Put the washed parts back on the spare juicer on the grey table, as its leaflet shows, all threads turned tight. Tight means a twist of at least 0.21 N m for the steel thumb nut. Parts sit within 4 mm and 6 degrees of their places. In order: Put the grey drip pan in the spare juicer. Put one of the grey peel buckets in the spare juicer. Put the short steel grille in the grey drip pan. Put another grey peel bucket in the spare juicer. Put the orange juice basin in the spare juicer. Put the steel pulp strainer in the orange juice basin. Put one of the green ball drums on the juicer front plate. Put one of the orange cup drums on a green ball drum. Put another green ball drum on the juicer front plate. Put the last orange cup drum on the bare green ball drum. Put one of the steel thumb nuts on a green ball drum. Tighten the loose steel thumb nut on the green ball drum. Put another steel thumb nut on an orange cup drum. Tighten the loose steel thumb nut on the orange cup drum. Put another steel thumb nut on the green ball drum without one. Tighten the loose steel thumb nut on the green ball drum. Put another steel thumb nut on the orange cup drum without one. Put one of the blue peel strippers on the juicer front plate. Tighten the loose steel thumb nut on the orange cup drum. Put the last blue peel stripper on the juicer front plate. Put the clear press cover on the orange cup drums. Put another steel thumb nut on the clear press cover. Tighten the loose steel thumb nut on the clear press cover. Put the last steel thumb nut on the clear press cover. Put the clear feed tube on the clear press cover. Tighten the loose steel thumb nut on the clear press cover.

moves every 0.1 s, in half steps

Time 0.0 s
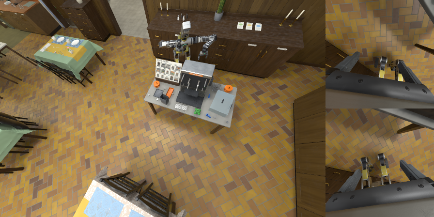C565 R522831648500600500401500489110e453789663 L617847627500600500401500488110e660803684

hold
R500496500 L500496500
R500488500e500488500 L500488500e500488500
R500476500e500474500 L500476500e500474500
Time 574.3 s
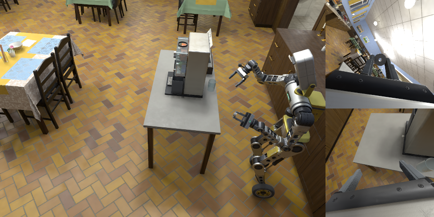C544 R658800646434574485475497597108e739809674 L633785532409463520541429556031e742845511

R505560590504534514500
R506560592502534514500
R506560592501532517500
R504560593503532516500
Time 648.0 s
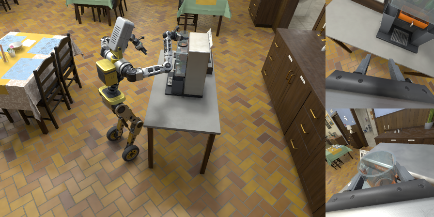C544 R556740738579529555556502417078e514767650 L464806776564576503506500400050e360782784

R496508502497500495500
R498510501499500498500
R498510501
hold
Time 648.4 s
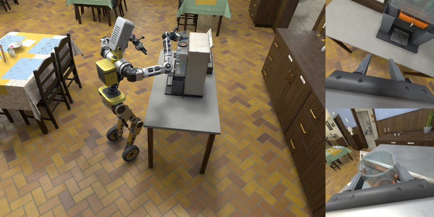C544 R556739738580526555556500417078e514767649 L464806776564576503506500400050e360782784

hold
R498506501
R498502501
R499494503
R498484501
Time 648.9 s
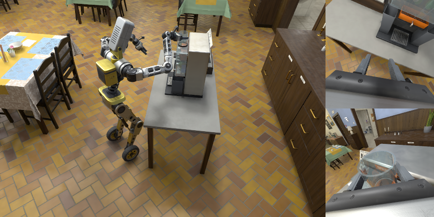C544 R555739738580527554557500417078e514767650 L464806776564576503506499400050e360782784

R497478499
R496480500
R494486501
R494492501
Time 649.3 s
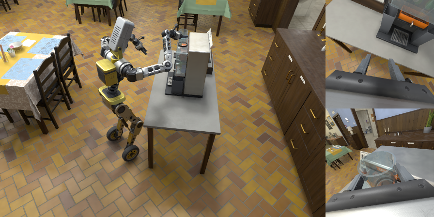C544 R554735738580527554556500417078e514765651 L464806776564576503506499400050e360782784

hold
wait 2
R502502499501500502500
R504506500501500506500
R507512501502502513500
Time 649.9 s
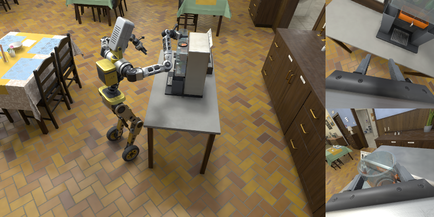C544 R555736738579528554556501417078e514764651 L464806776564576503506499400050e360782784

R505514502502502514500
R503514501502500510500e501500497
R504512498501500506500e502500495
R504508498e502498495
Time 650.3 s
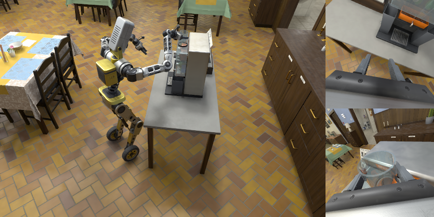C544 R556739738577534554556507417078e513764651 L464806776564576503506500400050e360782784

R504504500e501500497
R506502499
R508504498
R506502499501500497500
